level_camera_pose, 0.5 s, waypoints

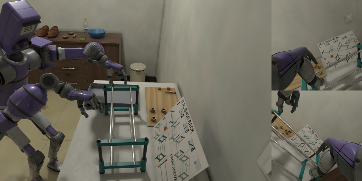R -165 547 630, 38 90 -22, 92 -37 7, 36, tips 15 11 124, 15 81 126, 7 43 74, -10 40 66. L -67 532 863, 25 93 -28, -97 26 -3, 36, tips 15 -11 124, 15 -80 125, 7 -43 74, -10 -40 66. Base. Camera 830, 2 56 83, 100 -4 0
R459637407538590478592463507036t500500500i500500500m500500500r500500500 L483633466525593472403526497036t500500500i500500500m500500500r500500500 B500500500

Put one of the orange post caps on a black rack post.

R459637407538590478593463507021t500511499i500488499r500500499 L483633466526593473404526497024t500491500i500510499
